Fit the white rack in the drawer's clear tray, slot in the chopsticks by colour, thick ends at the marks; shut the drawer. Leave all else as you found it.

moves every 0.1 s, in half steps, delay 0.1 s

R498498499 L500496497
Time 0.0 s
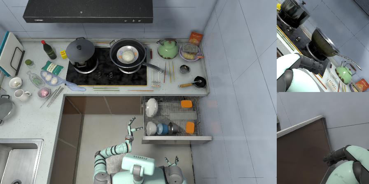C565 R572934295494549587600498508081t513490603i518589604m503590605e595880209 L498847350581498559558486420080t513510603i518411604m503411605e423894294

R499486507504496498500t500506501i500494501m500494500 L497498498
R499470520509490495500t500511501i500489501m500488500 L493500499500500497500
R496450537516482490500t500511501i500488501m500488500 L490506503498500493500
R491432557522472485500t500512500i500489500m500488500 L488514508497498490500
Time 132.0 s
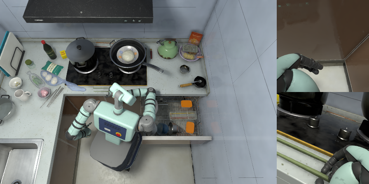C565 R430897439450586505500495600005t515528590i515553592m505537562e526863421 L363989385524561576582446518080t513510603i518411604m503411605e361883335

Rt499498502
Rt499500501i500497500
Rt499503501i500495500
hold
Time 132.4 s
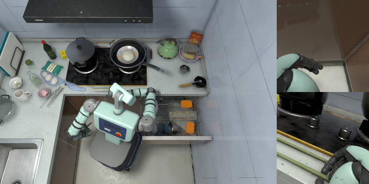C565 R430897439450586504500495600004t515528590i515552591m505537562e526863421 L363989385524561576582446518080t513510603i518411604m503411605e361883335

Ri501495500
Rt500503500i501495500
Rt499498500i500499500
Rt500501499i500499498m500500499
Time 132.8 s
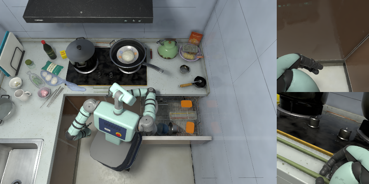C565 R430897439450586504500495600000t515530590i516547592m505537562e526863421 L363989385524561576582446518080t513510603i518411604m503411605e361883335

R500498500t500502498i500498497m500500497
Rt500503499
Ri501498500m500500497
Rt500501500i500499500m500500497
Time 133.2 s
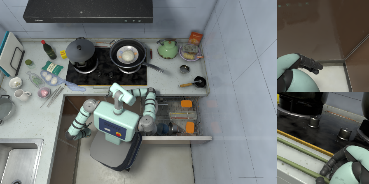C565 R430897439450586504500495600000t515530589i516547591m505537560e526863422 L363989385524561576582446518080t513510603i518411604m503411605e361883335

hold
hold
R501492498
R502486497
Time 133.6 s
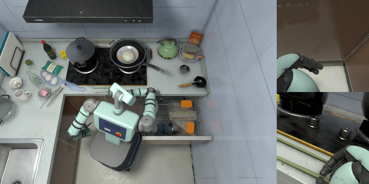C565 R430897439450586504500495600000t515530590i516547591m505537557e526863422 L363989385524561576582446518080t513510603i518411604m503411605e361883335

R501478496
R500472497
R501466498
R507460498
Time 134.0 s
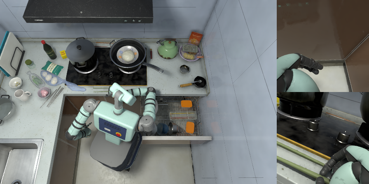C565 R430893439450586504500495600000t515530590i516547591m505537557e525861422 L363989385524561576582446518080t513510603i518411604m503411605e361883335

R538448494498494499500
R570438489497488498500
R588446486497482495500
R592462484493476492500
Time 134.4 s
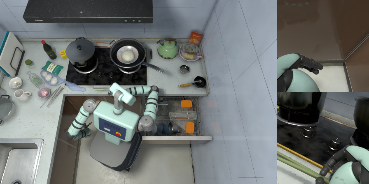C565 R438883438451587502496496600000t515530590i516547591m505537557e534854422 L363989385524561576582446518080t513510603i518411604m503411605e361883335

R587474485490470490500
R577482484490466487500
R569486484490464487500
R567488484490464487500
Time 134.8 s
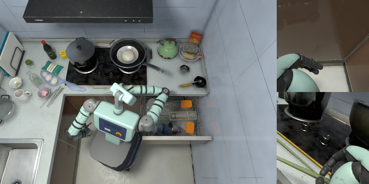C565 R457877434458590487474502597000t515530590i516547591m505537557e555849414 L363989385524561576583446518080t513510603i518411604m503411605e361883335

R566490481491464485500
R566492478493462487500
R569494478494460485500
R571496475494458482500
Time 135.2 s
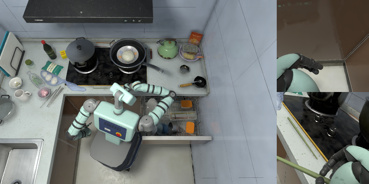C565 R472875430474592472450512586000t515530590i516547591m505537557e567846405 L363989385524561576582446518080t513510603i518411604m503411605e361883335

R575498473494454482500
R578500470495454483500
R581504465498452483500e531504461
R584508462498450483500e528506461
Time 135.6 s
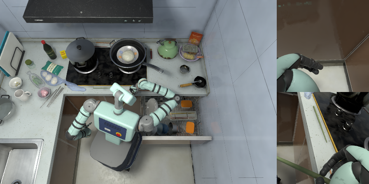C565 R489875424496593464426522564000t515530590i516547591m505537557e575845397 L363989385524561576583446518080t513510603i518411604m503411605e361883335

R585512461498450483500
R585514461500450484500
R585516458501450486500
R585520455502450488500
